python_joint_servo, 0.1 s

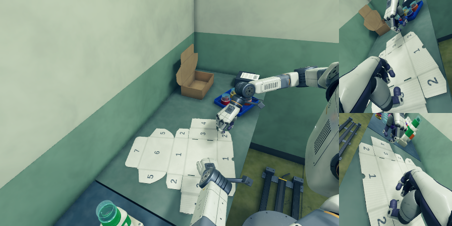R joints 21 61 -39 120 80 -50 -32, 423 -174 862, 7 13 -99, 35 92 15, 14, tips 18 27 107, 18 67 107, 6 43 75, -10 40 66, -21 39 60. L joints 89 54 -123 128 33 -23 43, 402 91 864, 8 -13 -99, -46 87 -15, 14, tips 17 -26 106, 17 -67 108, 6 -44 74, -10 -40 66, -21 -39 59. Torso joints 702. Base. Camera 283 508 1564, 43 -64 -64, -87 -49 -9
right.servo_j([0.368, 1.056, -0.685, 2.096, 1.400, -0.881, -0.556])
right.gripper.move(0.014)
right.move_thumb(0.018, 0.027, 0.107)
right.move_index(0.018, 0.067, 0.107)
right.move_middle(0.006, 0.043, 0.075)
right.move_ring(-0.010, 0.040, 0.066)
right.move_little(-0.021, 0.039, 0.060)
left.servo_j([1.550, 0.951, -2.149, 2.238, 0.581, -0.408, 0.753])
left.gripper.move(0.014)
left.move_thumb(0.017, -0.026, 0.106)
left.move_index(0.017, -0.067, 0.108)
left.move_middle(0.006, -0.044, 0.074)
left.move_ring(-0.010, -0.040, 0.066)
left.move_little(-0.021, -0.039, 0.059)
torso.move(0.702)
base.move(0.000, 0.000, 0.000)

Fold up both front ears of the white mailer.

right.servo_j([0.423, 1.047, -0.685, 2.001, 1.604, -0.990, -0.828])
right.move_thumb(0.018, 0.027, 0.106)
right.move_index(0.017, 0.067, 0.108)
right.move_ring(-0.010, 0.040, 0.067)
left.servo_j([1.628, 0.938, -2.235, 2.261, 0.631, -0.353, 0.689])
left.move_ring(-0.010, -0.041, 0.066)
left.move_little(-0.021, -0.039, 0.060)
